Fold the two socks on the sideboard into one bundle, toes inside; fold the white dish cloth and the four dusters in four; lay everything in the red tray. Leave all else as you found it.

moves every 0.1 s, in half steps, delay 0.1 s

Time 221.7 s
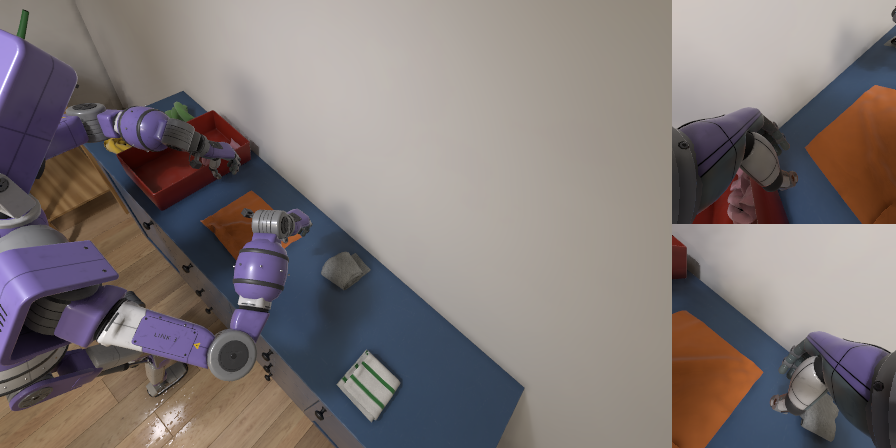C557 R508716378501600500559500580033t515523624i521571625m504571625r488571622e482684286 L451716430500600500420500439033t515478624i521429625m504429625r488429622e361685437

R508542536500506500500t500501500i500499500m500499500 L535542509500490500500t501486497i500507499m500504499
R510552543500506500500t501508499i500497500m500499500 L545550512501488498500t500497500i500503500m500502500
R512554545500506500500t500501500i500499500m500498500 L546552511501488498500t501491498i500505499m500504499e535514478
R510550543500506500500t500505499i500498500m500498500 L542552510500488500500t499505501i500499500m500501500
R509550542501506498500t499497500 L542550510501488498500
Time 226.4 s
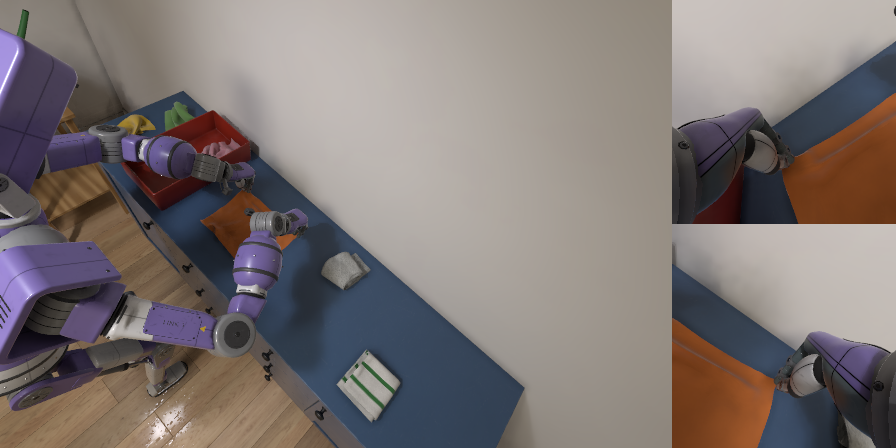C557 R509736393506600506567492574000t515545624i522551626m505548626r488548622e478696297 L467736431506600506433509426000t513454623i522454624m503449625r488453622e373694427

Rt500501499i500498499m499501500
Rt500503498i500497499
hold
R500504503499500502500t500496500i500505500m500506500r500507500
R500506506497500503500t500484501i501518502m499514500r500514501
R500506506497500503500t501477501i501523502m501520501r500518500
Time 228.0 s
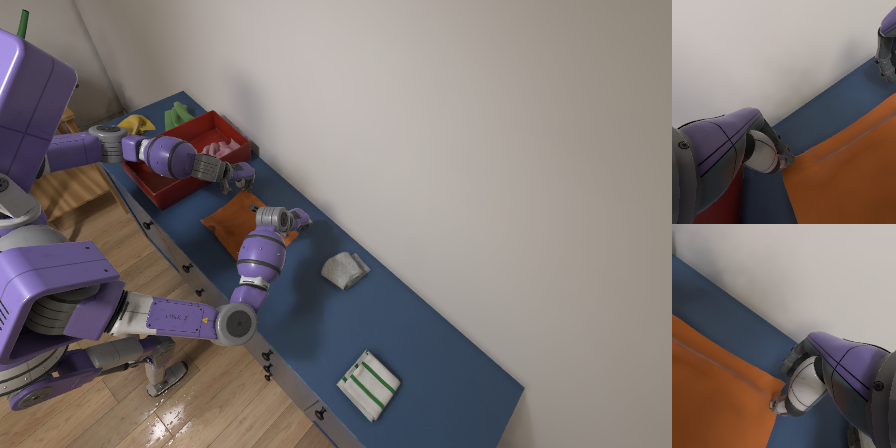C557 R509741395500600500567500574039t515520624i521574625m504574626r487574621e478697303 L467736431506600506433509426000t513454623i522454624m503449625r488453622e373694427

R500518500
R500516500
R500512500
R500510500
R500510500
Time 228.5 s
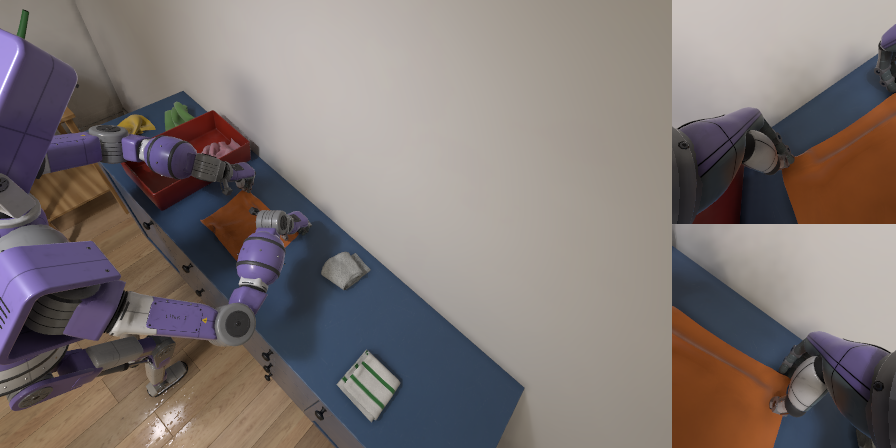C557 R509745396500600500567500574039t515520624i521574625m504574626r487574621e477699303 L467736431506600506433508426000t513454623i522454624m503449625r488453622e373694427

hold
Rm500500499
Rt500501500
hold
Rt500504500i500497500m500497500r500497500
R500506497t500505500i500495500m500496500r500495500
R498506496
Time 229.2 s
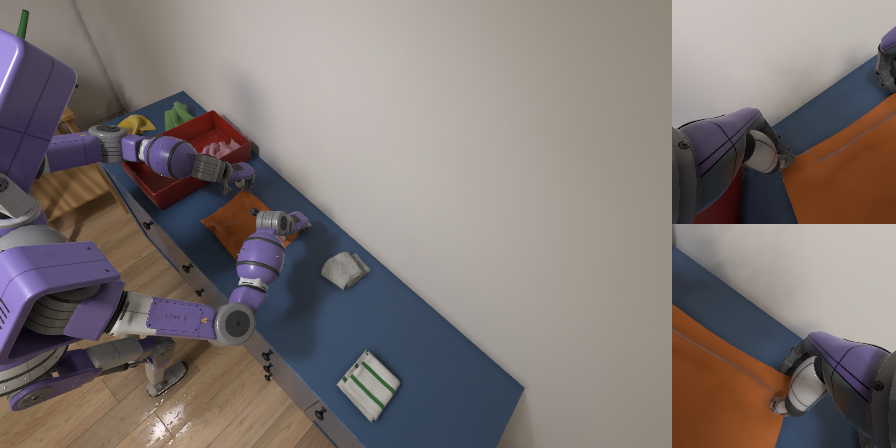C557 R509745396500600500567500574038t515520624i521573625m504573625r487574621e477699304 L467736431506600506433509426000t513454623i522454624m503449625r488453622e373694427

R497506495t500504500i500495500m500496500r500495500
Rt500504500i500495500m500496500r500495500
R498506496t500504500i500495500m500496500r500495500
R498506496t500504500i500495500m500496500r500495500
R497506495t500504500i500495500m500496500r500495500
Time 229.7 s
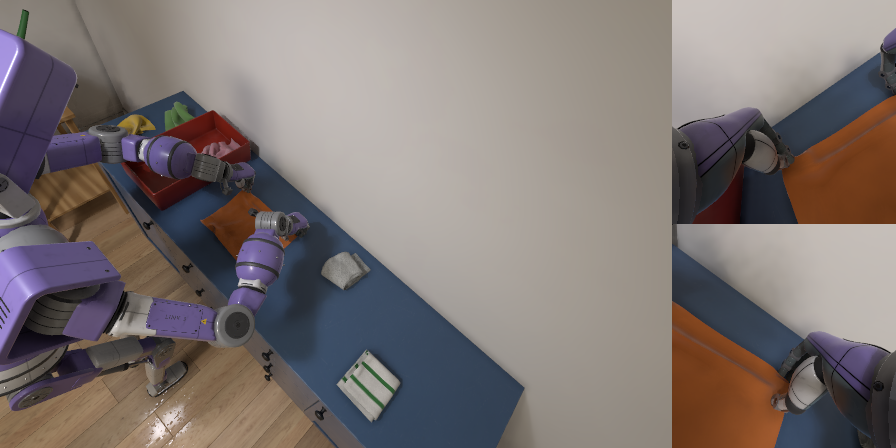C557 R508745395500600500567500574025t515525624i521564625m504566625r487565621e477699303 L467736431506600506433509426000t513454623i522454624m503449625r488453622e373694427

Rt500504500i500495500m500496500r500495500
R498506496t500504500i500495500m500496500r500495500
R498506496t500505500i500494500m500496500r500495500
R498506496t500505500i500494500m500496500r500495500
R497508497t500505500i500494500m500496500r500495500
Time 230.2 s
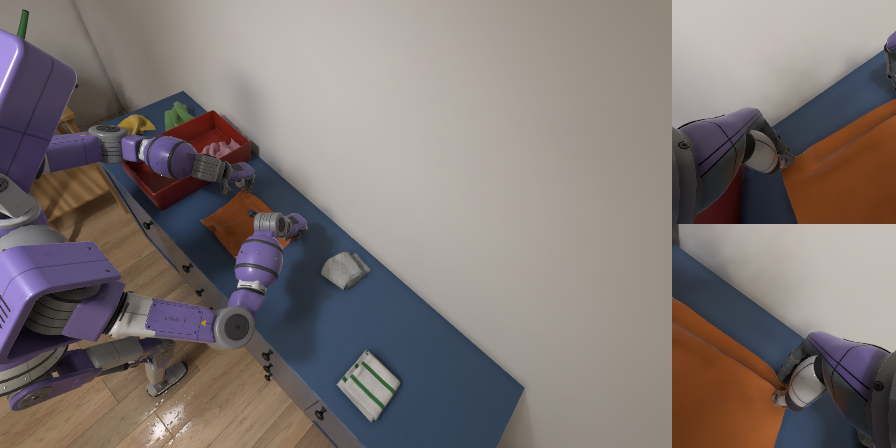C557 R507745394500600500567500574014t515529624i521558626m504561625r487558622e477699302 L467736431506600506433509426000t513454623i522454624m503449625r488453622e373694427

R495508496t500505500i500493499m500496500r500495500
R497508495t500505500i500493499m500496500r500495500
R498508496t500505500i500494498m500495500r500495500
R498508496t500505500m500495500r500495500
Rt500501500i500496499m500495500
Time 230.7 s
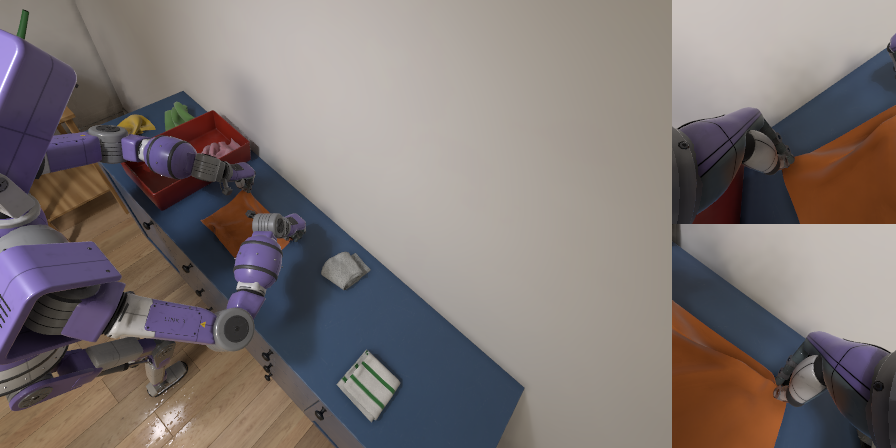C557 R507745393500600500567500574002t515535625i521551626m504555625r487550622e477699301 L467736431506600506433509426000t513454623i522454624m503449625r488453622e373694427

Ri500499500m500495500
Rm500495500
Rt501517495i499492497m501497498
Rt503530488i498485493m501494496
Rt505539481i498479490m501492494
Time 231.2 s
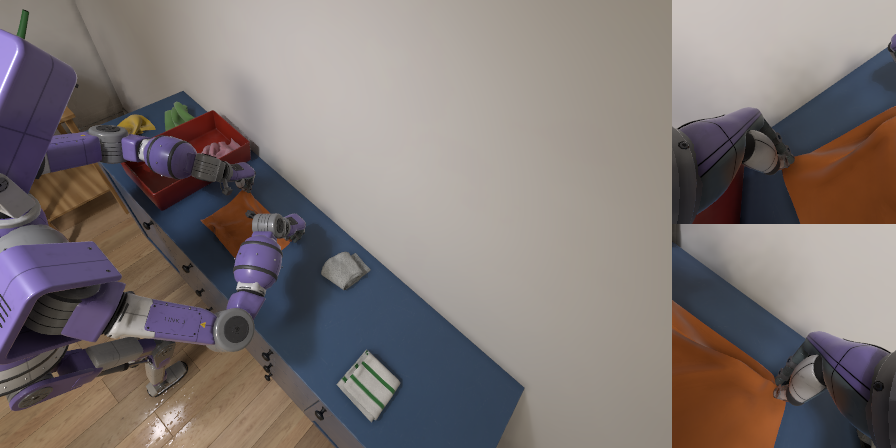C557 R507745393501600500567499574000t515536625i521550625m504549626r487547622e477699301 L467736431506600506433509426000t513454623i522454624m503449625r488453622e373694427

R498508499m501491495
R497500497 L500498500
R498490496501500498500i497479489 L498496499
R497482495503500497500 L498494499501500498500
R495478496504500495500t506528484i498481490 L498492496
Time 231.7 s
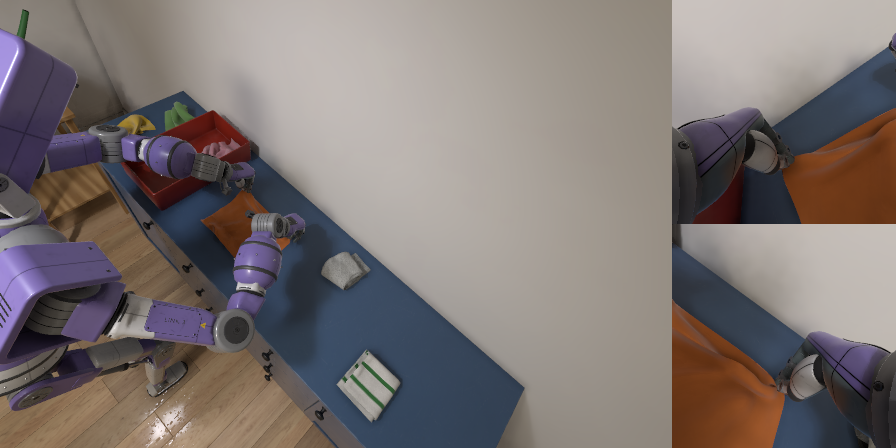C557 R506744393501600501567499574000t514546622i521547625m507549625r487547622e477699300 L467736431506600506433508426000t513454623i522454624m503449625r488453622e373694427

R497476497504500495500t506527485i497483491 L497494495
R498474496504500495500 L497494497
R498474496505500497500m498489494 L497494497
R497474497504500498500 L497492497
R497474497503500497500 L497494497501500498500
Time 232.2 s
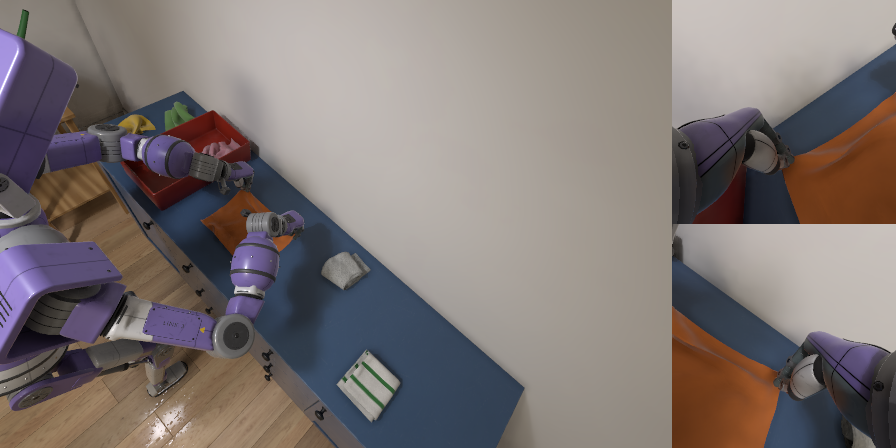C557 R506737392505600505567493574000t513548622i522547625m505551626r487547622e478697296 L466733430507600507433509426000t513454623i522454624m503449625r488453622e373694428

R498474496504500495500t505515493i498490495m500493496r500504500 L497494497
R497484497t503508496i499495497m500496497 L497496497
R498494499i499495498m500496498
Rt501501499i500499500m500498499
Rt501496500i500501500m499500500
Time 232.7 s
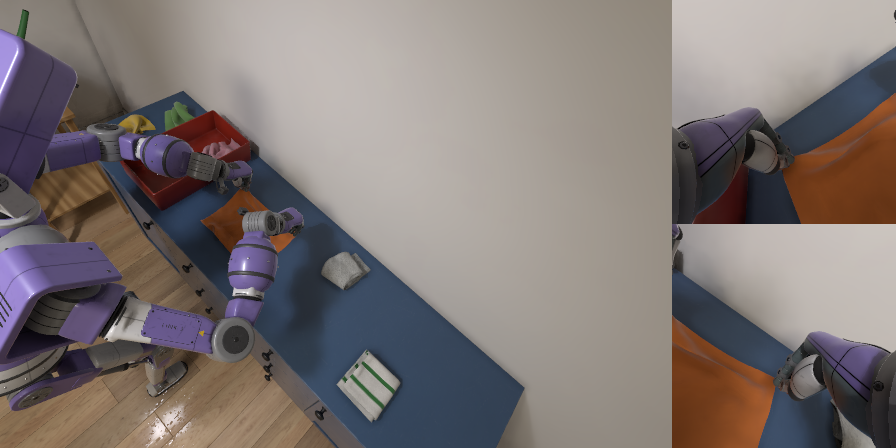C557 R505732391507599507567490574000t513548621i523548625m504551625r487551622e478696295 L465732429507599507433510426000t513454623i522454624m503449625r488453622e372694428

Ri501501500
R502504501500502500500t500494501i500504501m499503501r500503500
R503506505499508502500t500486502i502516504m499511502r500512501
R505508510497510503500t501479502i501523503m499520502r500516500e500500518
R506508511497510503500t501481501i502522501m500515500r500518500e501498520
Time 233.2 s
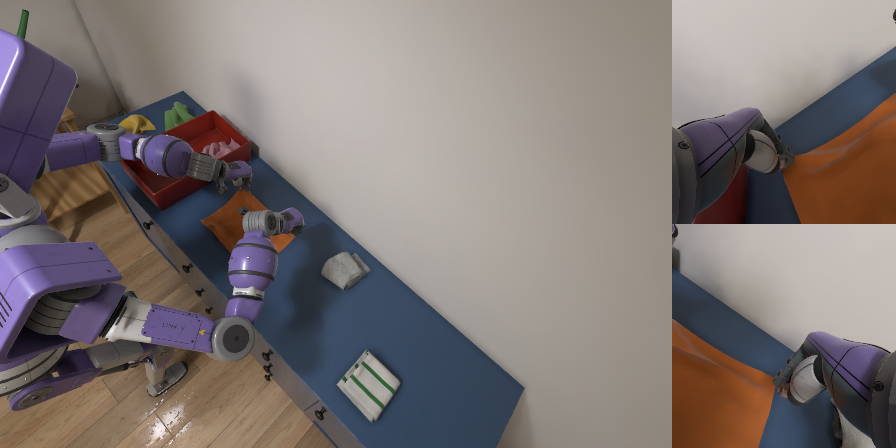C557 R506733392507600507569490572000t512540622i523551626m502555627r487555622e478697296 L465732429507599507433510426000t513454623i522454624m503449625r488453622e372693428

R506510508497512503500t501488500i500514499m502512498
R505508507497512503500t501495500i498506498m502505498
R506508508497510503500t501499500
R506508508497510503500
R506508508497512503500i499500500
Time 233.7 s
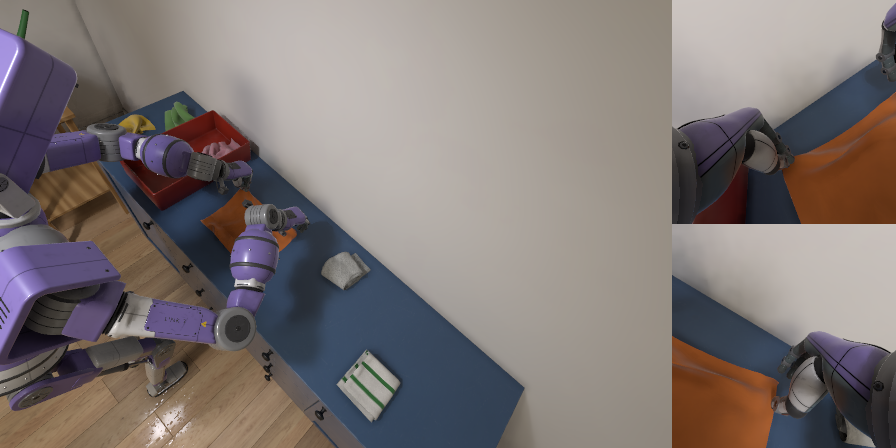C557 R507735394504600504576494565037t514521624i522573626m504573625r487573622e478697301 L465732429507599507433510426000t513454623i522454624m503449625r488453622e372693428

R505508507497512503500t501501501i499499500m500499500
R505508507497510503500
R506508508499510502500
R505508510499510502500
R506508508497510503500
